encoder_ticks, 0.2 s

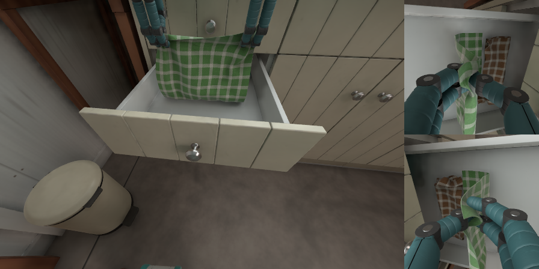R joints 120 48 -94 103 79 -70 -97, 545 -54 807, 27 -1 -96, -96 -1 -27, 0, tips 0 -2 145, 12 2 146, -12 0 147. L joints 116 64 -94 110 -102 66 75, 545 153 801, 27 0 -96, 96 -1 27, 0, tips 0 2 144, 12 -2 146, -12 -2 146. Torso joints 375. Base. Head 7 49. Camera 172 9 894, 66 8 -75, 12 -99 0
3417,2595,974,3214,2952,1252,949,0,0,-2,145,12,2,146,-12,0,147,3366,2777,974,3300,883,2803,2900,0,0,2,144,12,-2,146,-12,-2,146,375,0,0,2048,2126,2602

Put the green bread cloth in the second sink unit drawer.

3411,2593,973,3217,2953,1253,953,0,0,29,122,12,-22,131,-12,-25,130,3363,2777,967,3305,881,2797,2906,0,0,-28,122,12,23,130,-12,23,131,375,0,0,2048,2126,2601
